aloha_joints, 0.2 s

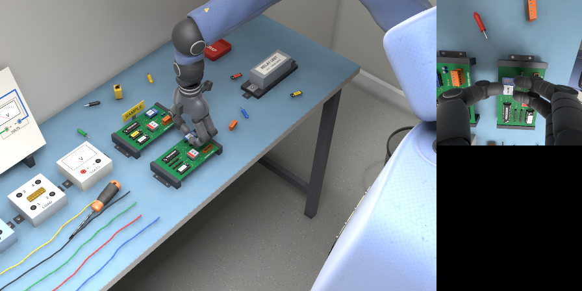R joints 104 30 -122 103 -63 5 -17, 756 -157 49, 1 -1 -100, -100 2 -1, 16, tips 0 -21 158, 15 17 160, -15 17 159. Torso joints 714. Base. Camera -119 744 1373, 44 -51 -74, -75 -66 1
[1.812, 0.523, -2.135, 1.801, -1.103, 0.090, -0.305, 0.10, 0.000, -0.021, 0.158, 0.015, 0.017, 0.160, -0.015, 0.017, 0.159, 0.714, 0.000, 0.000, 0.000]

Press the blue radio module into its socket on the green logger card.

[1.810, 0.523, -2.135, 1.801, -1.101, 0.087, -0.304, 0.01, 0.000, -0.019, 0.157, 0.015, 0.016, 0.158, -0.015, 0.015, 0.159, 0.714, 0.000, 0.000, 0.000]
